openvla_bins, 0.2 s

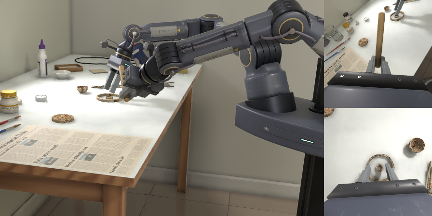R -198 -76 1743, -39 92 6, -49 -26 83, 44. L -106 -39 1368, -56 41 72, 83 24 51, 15. Camera 463, 5 -96 -28

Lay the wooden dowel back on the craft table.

136 115 100 125 114 124 102 128 130 123 107 137 137 0
